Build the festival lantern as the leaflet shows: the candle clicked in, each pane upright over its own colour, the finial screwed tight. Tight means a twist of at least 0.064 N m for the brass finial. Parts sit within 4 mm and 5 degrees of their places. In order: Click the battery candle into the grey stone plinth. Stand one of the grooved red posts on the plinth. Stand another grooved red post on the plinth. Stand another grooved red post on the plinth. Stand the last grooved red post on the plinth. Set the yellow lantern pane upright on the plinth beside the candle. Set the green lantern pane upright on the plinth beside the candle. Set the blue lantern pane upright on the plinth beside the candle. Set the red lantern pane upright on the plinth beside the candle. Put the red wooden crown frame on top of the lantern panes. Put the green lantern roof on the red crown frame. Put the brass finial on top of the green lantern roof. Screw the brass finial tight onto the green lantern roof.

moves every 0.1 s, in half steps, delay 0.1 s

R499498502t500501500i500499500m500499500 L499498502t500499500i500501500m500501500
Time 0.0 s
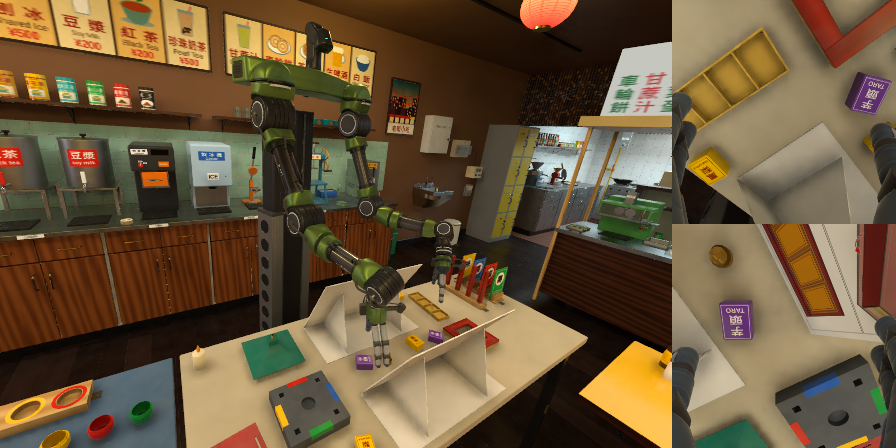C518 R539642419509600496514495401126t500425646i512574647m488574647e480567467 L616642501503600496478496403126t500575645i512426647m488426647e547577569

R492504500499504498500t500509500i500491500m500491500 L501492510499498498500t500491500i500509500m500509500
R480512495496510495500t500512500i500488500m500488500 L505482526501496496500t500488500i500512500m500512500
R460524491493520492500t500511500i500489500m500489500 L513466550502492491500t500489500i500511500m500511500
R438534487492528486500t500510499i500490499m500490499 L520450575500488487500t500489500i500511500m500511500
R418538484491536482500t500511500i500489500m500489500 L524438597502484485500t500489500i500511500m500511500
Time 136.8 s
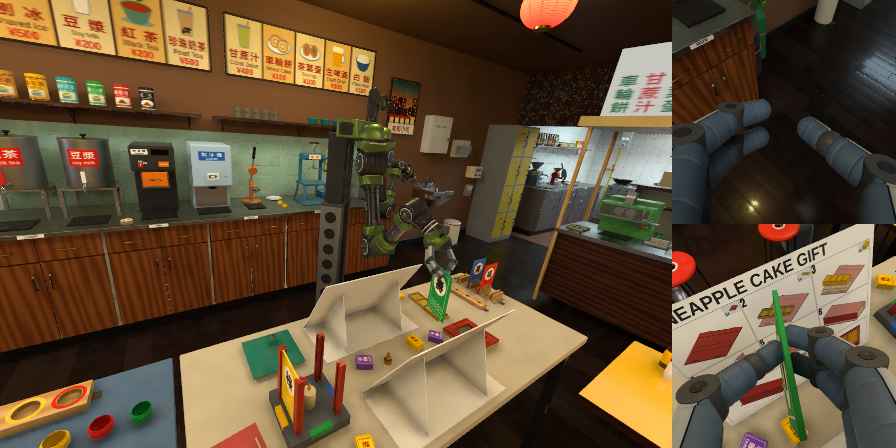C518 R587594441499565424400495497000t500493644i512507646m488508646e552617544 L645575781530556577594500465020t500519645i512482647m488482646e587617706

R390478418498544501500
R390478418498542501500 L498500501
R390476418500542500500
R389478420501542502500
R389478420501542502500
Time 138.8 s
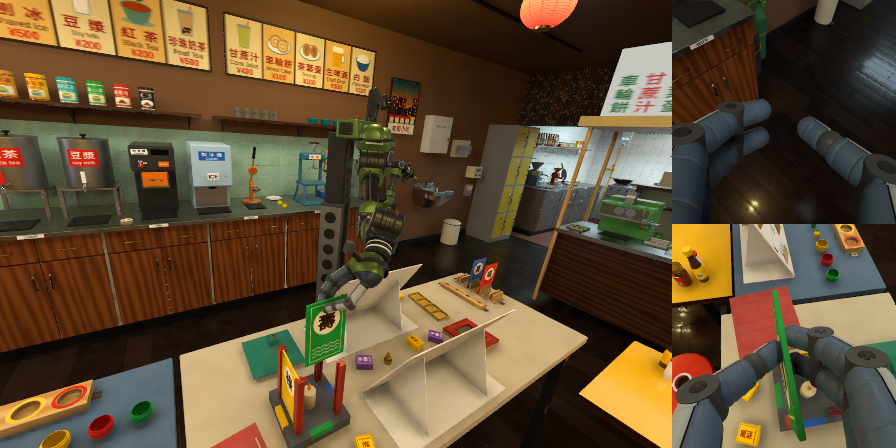C518 R502586380429565472459494591000t500493644i512507646m488507646e538577493 L645575780530556577594500465020t500519645i512482647m488482646e587617705

R494534500
hold
R499504502500500500500
R499498502
hold
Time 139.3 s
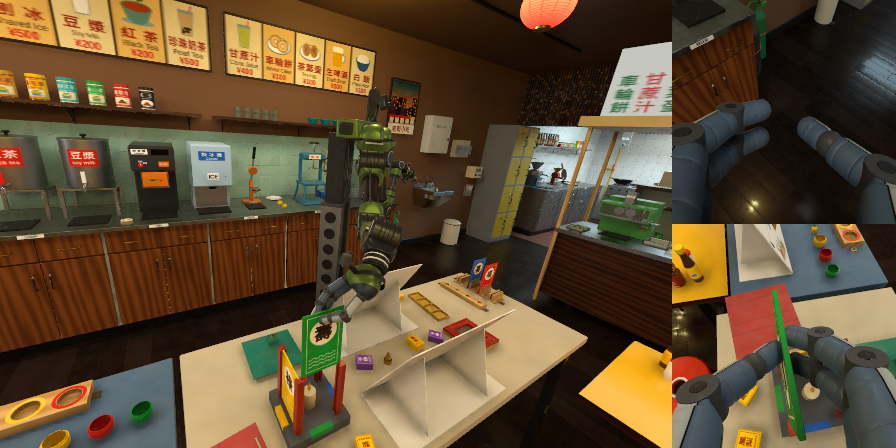C518 R501592379428564473460494592000t500493644i512507646m488507646e538577494 L645575780530556577594500465020t500519645i512482647m488482646e587617706

hold
R500498506500498500500
R499500511
R499504511
R498506507
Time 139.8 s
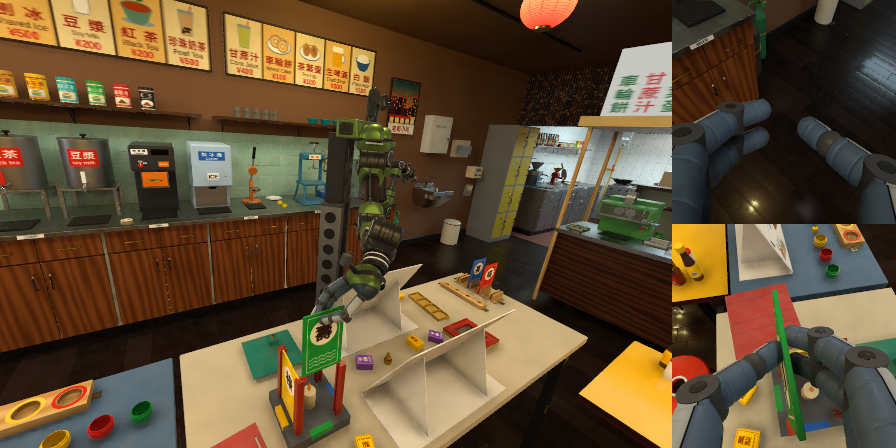C518 R501592379428564473460494591000t500493644i512507646m488507646e538577494 L645575780530556577594500465020t500519645i512482647m488482646e587617705

R499508504
R499508502
R499510504
R499512504
hold
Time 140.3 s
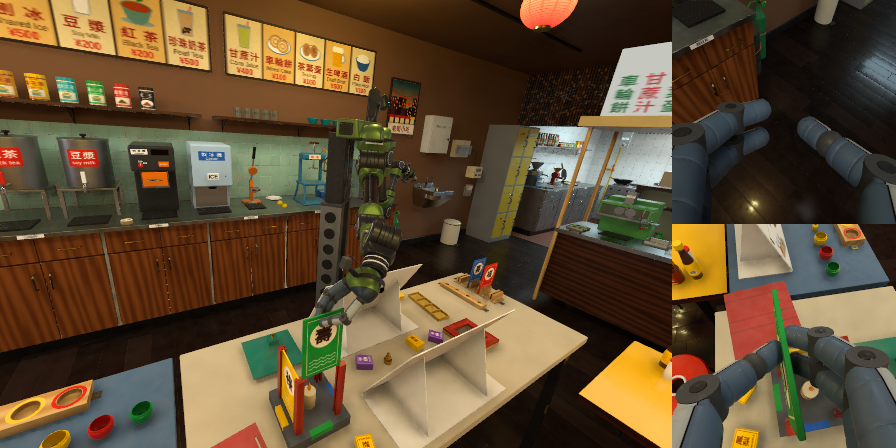C518 R501595380429564473460494591000t500493644i512507646m488507646e538579495 L645575780530556577594500465020t500519645i512482647m488482646e587617705

hold
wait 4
R497496505
hold
hold
hold
